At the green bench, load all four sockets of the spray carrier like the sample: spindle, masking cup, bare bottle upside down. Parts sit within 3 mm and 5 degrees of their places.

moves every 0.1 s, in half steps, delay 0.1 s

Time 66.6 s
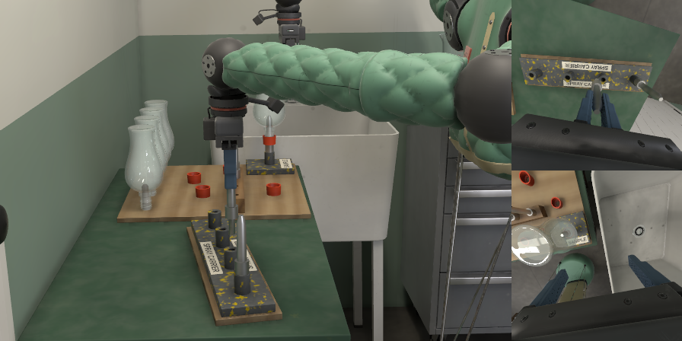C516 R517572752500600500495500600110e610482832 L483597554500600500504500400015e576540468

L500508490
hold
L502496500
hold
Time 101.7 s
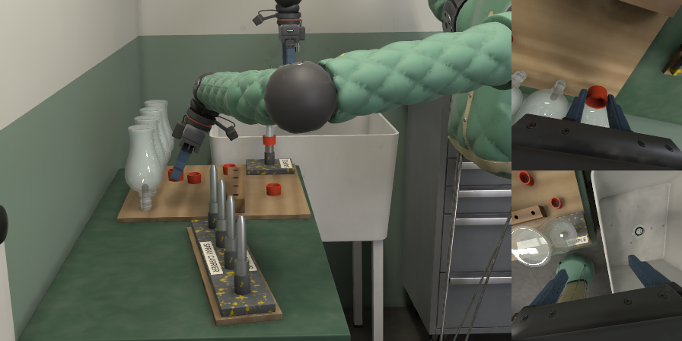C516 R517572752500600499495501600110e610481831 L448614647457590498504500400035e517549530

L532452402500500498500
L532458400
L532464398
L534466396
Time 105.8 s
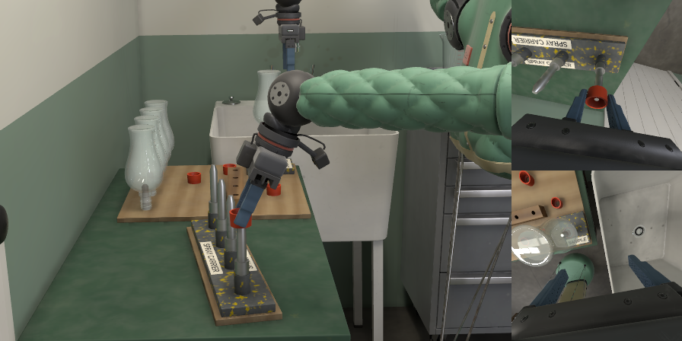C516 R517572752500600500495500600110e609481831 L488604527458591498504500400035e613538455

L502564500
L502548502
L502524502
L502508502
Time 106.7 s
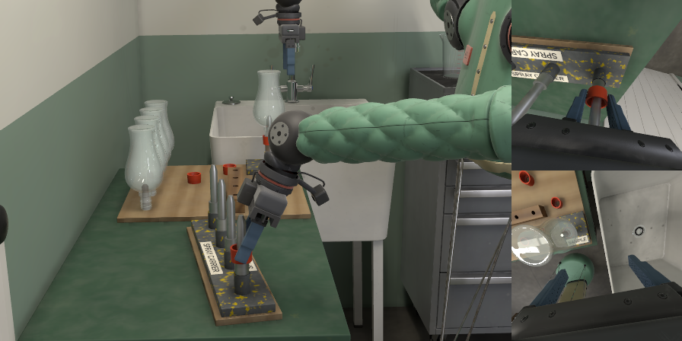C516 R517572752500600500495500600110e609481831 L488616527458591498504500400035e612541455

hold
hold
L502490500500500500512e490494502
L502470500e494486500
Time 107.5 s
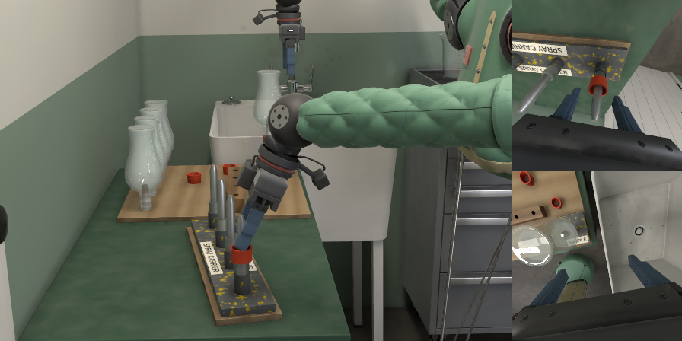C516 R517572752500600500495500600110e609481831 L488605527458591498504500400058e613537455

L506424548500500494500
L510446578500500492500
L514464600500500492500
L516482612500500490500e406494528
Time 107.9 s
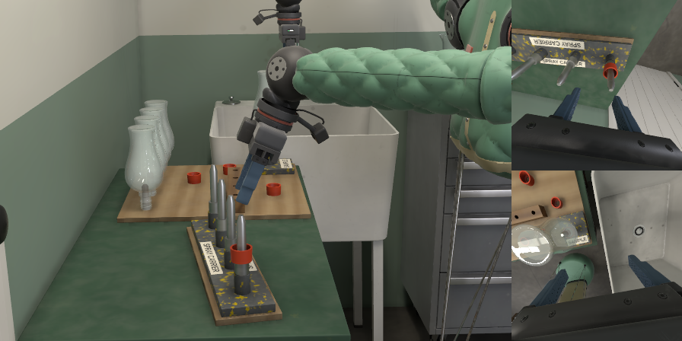C516 R517572752500600500495500600110e609481831 L489591539462592498504500400058e603535457

L516492614500500490500e400494532
L516502614500502492500e398498540
L518510614500500492500e396504546
L518514614502500490500e394504552
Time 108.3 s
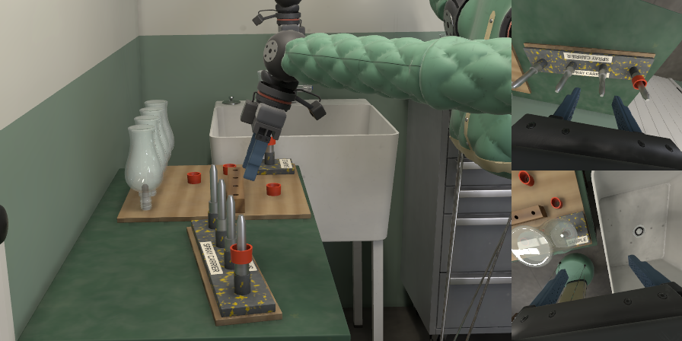C516 R517572752500600500495500600110e609481831 L492590564468595498504500400058e582534465

L516516610502500490500e396502556
L516518608500500492500
L516522610500500492500
L516524610502500490500
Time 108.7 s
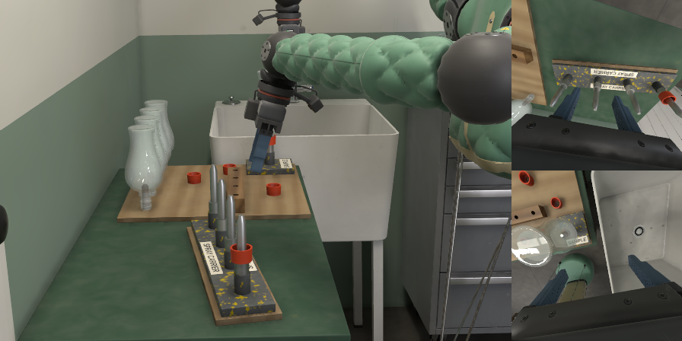C516 R517572752500600500495500600110e610481831 L495595588475597498504499400058e561536477

L516524612502500490500
L518526608500502492500e408518584
L518530608500502492500e412516588
L516530608502500492500e418518590
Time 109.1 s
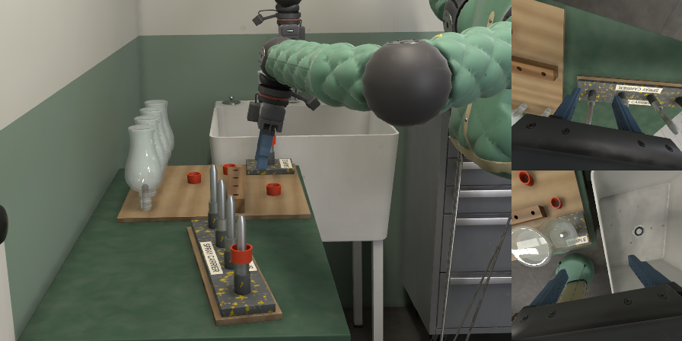C516 R517572753500600500495500600110e610481831 L498601612482598498504499400058e541539495

L516532608502500490500
L516532606502500490500
L516534604502500492500
L516538606500500492500
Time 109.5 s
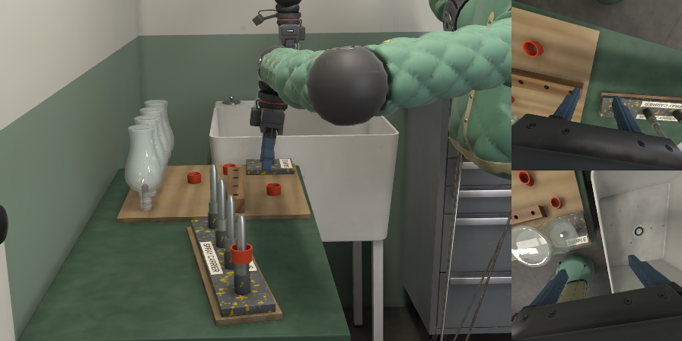C516 R517572753500600500495500600110e610481831 L500608636489599499504500400058e525545515

L516538604500500492500
L516540602502500492500
L516540600502500492500
L514540588502500492500
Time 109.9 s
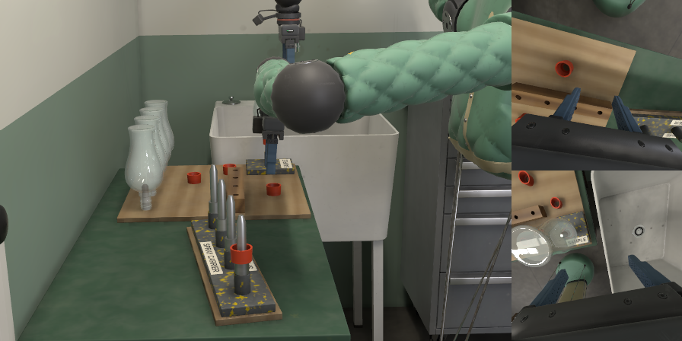C516 R517572753500600500495500600110e610481831 L503618659495600499504499400058e515553537

L512540574502500494500
L508534550500500496500
L506524526500500498500
L504512510
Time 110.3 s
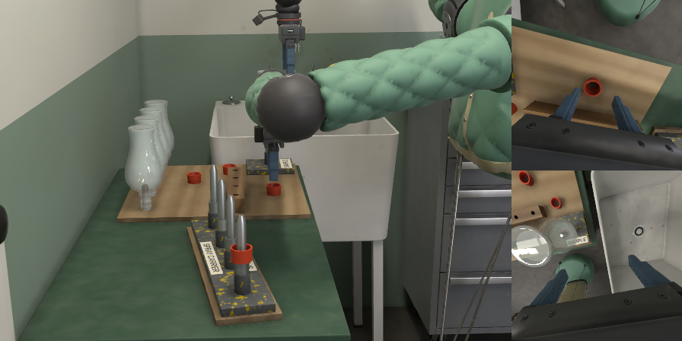C516 R517572753500600500495500600110e610481831 L504626673500600499504499400058e512558549

hold
hold
hold
hold
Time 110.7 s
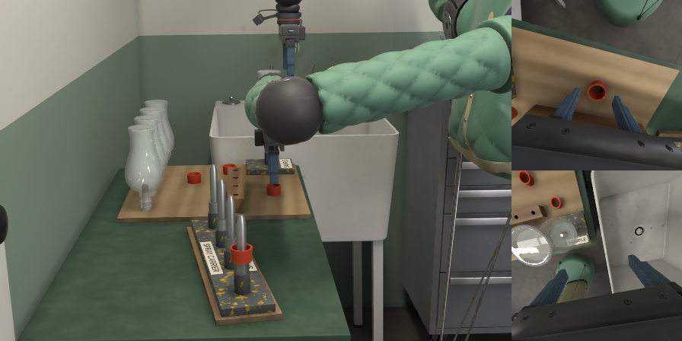C516 R517572753500600500495500600110e610481831 L505627674500600500504500400058e512559549

hold
L502498496
hold
hold
L502496498
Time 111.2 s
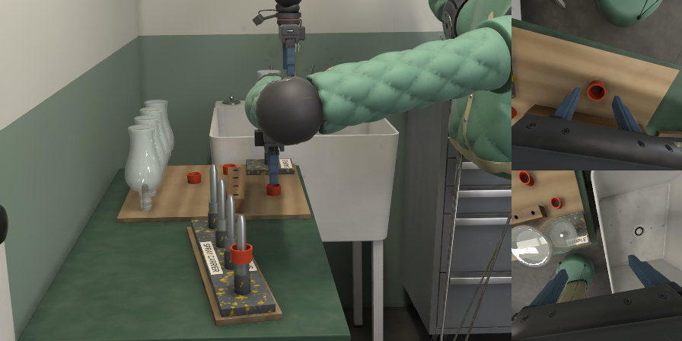C516 R517572752500600500495500600110e610481831 L505627674500600500504500400058e512559549

hold
L502500498500500500497
L502520498
L502538498
L502536498502500500493
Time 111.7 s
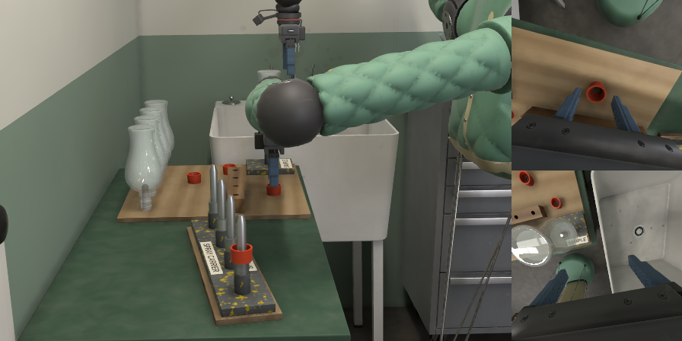C516 R517572753500600500495500600110e610481831 L505632674500600499504499400055e512562549

L502522498
L502512498
hold
hold
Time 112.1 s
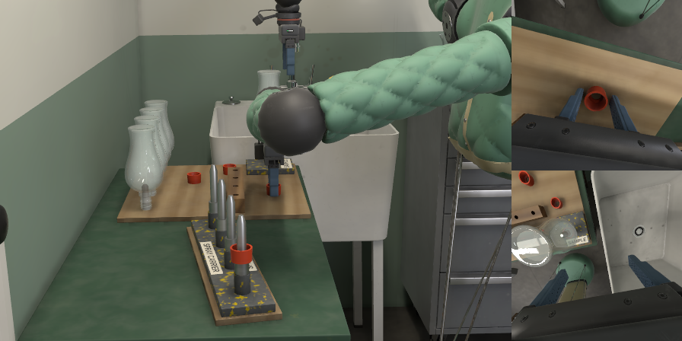C516 R517572752500600500495500600110e610481831 L505636674500600500504500400048e513564549

L502496498500500500484
hold
L502494498
L502480492
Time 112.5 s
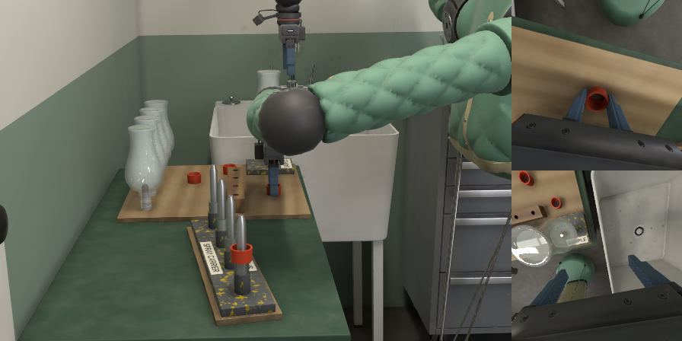C516 R517572752500600500495500600110e610481831 L505635674500600500504500400036e513563549

L498462482
L494448458
L488440430
L486442412
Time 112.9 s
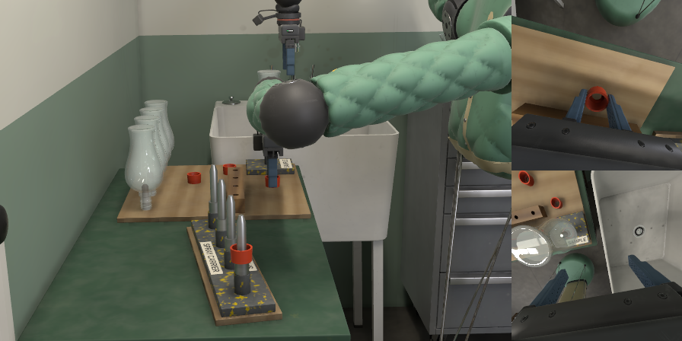C516 R517572753500600499495501600110e610481831 L503626665500600500504500400036e515557540

L484446404
L482450400e534462414
L484456400
L482458398
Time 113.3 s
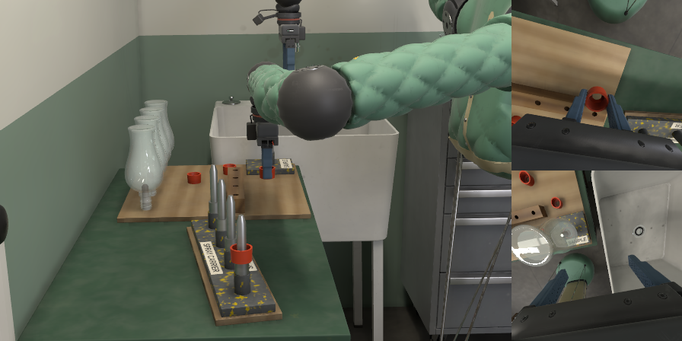C516 R517572752500600500495500600110e610481831 L499615644500600501504501400036e523549520

L482460396
L480460394
L482462394
L482466394e554476432
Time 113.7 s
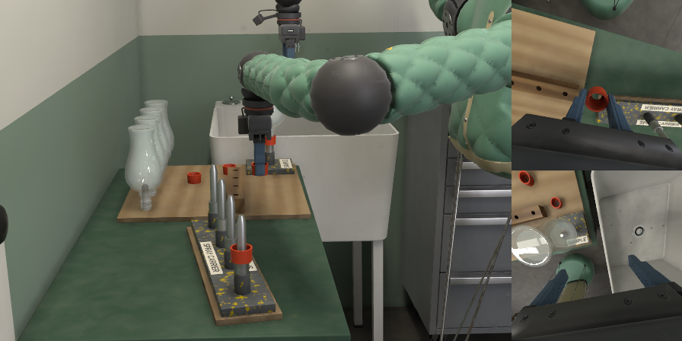C516 R517572752500600500495500600110e610481831 L495607621500600500504500400036e535544502

L482468396
L482468396
L482470392
L482472394
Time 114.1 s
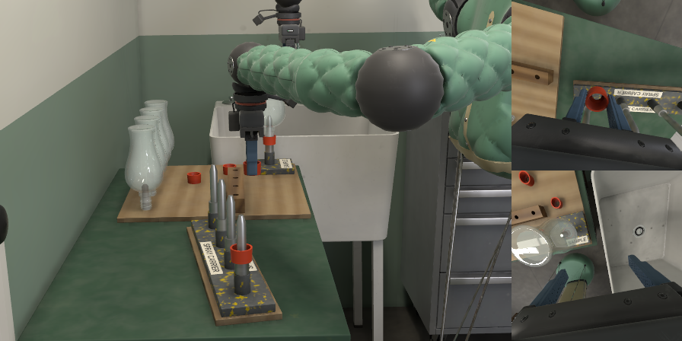C516 R517572752500600500495501600110e610481832 L491601599500600500504500400036e550540486

L482472394e560484448
L482474394e556484456
L482476394e556488458
L482480394
